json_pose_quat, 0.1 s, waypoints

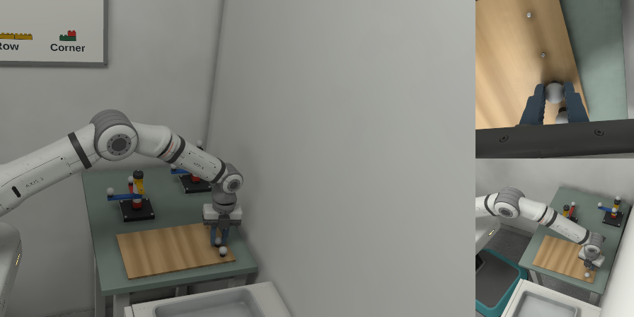R 717 214 33, 0 0 -100, 100 -1 0, 23. Camera 438 -899 968, 23 84 -49, 97 -18 14
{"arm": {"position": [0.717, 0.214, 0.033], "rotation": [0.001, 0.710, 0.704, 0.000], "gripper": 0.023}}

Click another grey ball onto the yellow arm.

{"arm": {"position": [0.717, 0.214, 0.043], "rotation": [-0.002, 0.713, 0.701, -0.002], "gripper": 0.000}}
